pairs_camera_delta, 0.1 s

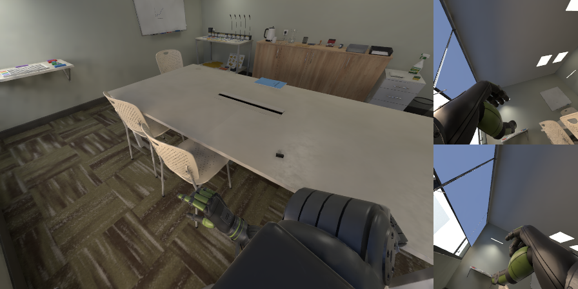R -89 184 474, -91 -9 40, -15 -83 -53, 58, tips 15 0 125, 18 95 126, 5 51 102, -12 52 105, -25 58 104. L -312 317 319, -30 -48 83, 14 84 53, 44, tips 15 -17 124, 21 -76 126, 4 -76 125, -13 -77 121, -28 -79 109. Base. Head -43 41. Camera 1401, 0 -75 -66

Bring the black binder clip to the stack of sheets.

R: position x=+0 y=+0 z=+0 grip=+14 thumb thumb_x=+0 thumb_y=-12 thumb_z=-2 index index_x=-3 index_y=+11 index_z=-3 middle middle_x=+1 middle_y=-8 middle_z=-27 ring ring_x=+2 ring_y=-12 ring_z=-38 little little_x=+4 little_y=-19 little_z=-43 | L: position x=+0 y=+0 z=+0 grip=+1 thumb thumb_x=+0 thumb_y=+0 thumb_z=+0 index index_x=+0 index_y=+0 index_z=+0 ring ring_x=+0 ring_y=+0 ring_z=+0 little little_x=+0 little_y=+0 little_z=+0 | base forward=+0 left=+0 turn_left=+0.0 | head pan=+0.1 tilt=+0.0
